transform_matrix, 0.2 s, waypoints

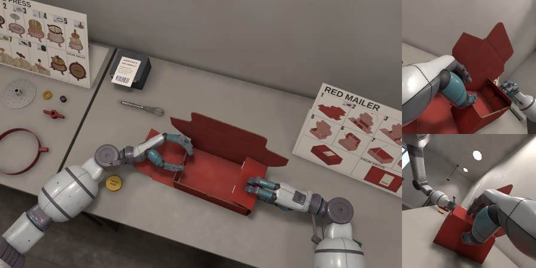R 681 -140 893, 2 81 -59, 2 59 81, 58, tips 21 19 153, 30 98 154, 6 97 154. L 707 122 889, -9 -96 -27, -97 15 -20, 39, tips 27 -31 152, 30 -89 154, 8 -92 155. Base. Camera 325 -127 2194, 35 16 -92, 35 -94 -3
right matrix: -1.000 0.020 0.019 0.681 0.028 0.586 0.810 -0.140 0.005 0.810 -0.587 0.893; gripper: 0.058; thumb: 0.021 0.019 0.153; index: 0.030 0.098 0.154; middle: 0.006 0.097 0.154
left matrix: -0.236 -0.967 -0.095 0.707 -0.242 0.153 -0.958 0.122 0.941 -0.203 -0.270 0.889; gripper: 0.039; thumb: 0.027 -0.031 0.152; index: 0.030 -0.089 0.154; middle: 0.008 -0.092 0.155
base: 0.000 0.000 0.000

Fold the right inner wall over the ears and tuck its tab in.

right matrix: -1.000 0.021 0.019 0.682 0.028 0.694 0.719 -0.126 0.002 0.719 -0.695 0.887; gripper: 0.056; thumb: 0.021 0.021 0.153; index: 0.030 0.096 0.154; middle: 0.006 0.098 0.154
left matrix: -0.219 -0.971 -0.101 0.706 -0.242 0.154 -0.958 0.121 0.945 -0.185 -0.268 0.879; gripper: 0.040; thumb: 0.021 -0.028 0.153; middle: 0.006 -0.089 0.154
